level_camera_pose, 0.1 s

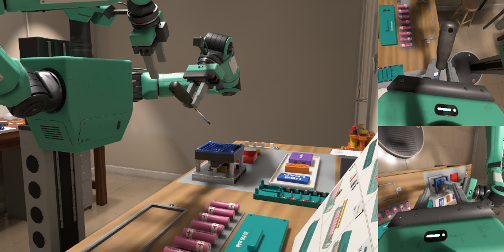R -79 -28 835, 15 78 60, 22 -62 75, 60. L 5 73 913, -40 79 -46, -75 1 66, 26. Base. Camera 309, 0 15 99, 100 1 0
R480493459515578560522438575060 L501518478460579454425501566026 B500500500

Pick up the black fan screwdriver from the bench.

R486493467527572564530431566060 L498513484467572439412500548000
